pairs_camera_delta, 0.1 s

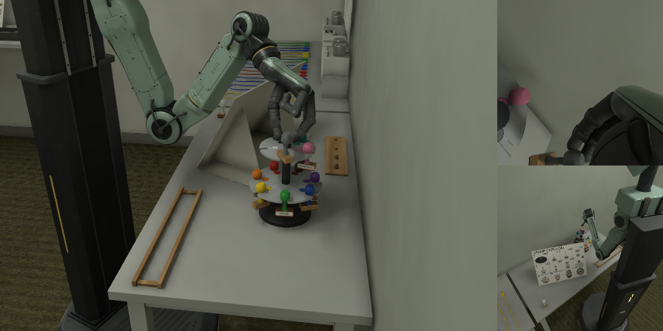R 85 -72 1086, -17 98 -10, 95 14 -28, 16, tips 20 38 149, 31 74 150, 8 73 149, -13 51 67. Base. Camera 728, 0 -88 -47

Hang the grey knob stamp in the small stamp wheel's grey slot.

position x=-5 y=+37 z=+17 rotation rx=+0.5 ry=+4.9 rz=+2.7 grip=-15 thumb thumb_x=+1 thumb_y=+9 thumb_z=-2 index index_x=-1 index_y=-6 index_z=-2 middle middle_x=+0 middle_y=-3 middle_z=-1 ring ring_x=+0 ring_y=+1 ring_z=+1 | base forward=+0 left=+0 turn_left=+0.0
